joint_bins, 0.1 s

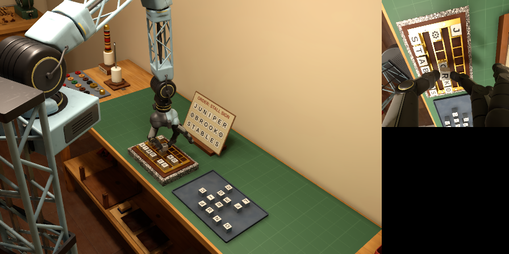R joints 7 63 -3 113 30 2 1, 597 -97 101, 3 -3 -100, 78 -63 4, 21, tips 0 -24 176, 30 111 167, 0 20 178, -30 110 167. Torso joints 857. Camera -579 -743 1094, 76 34 -56, 44 -90 5

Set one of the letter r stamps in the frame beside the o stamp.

125 129 129 127 123 128 123 9 128 128 128 128 128 128 128 128 128 128 128 128 128
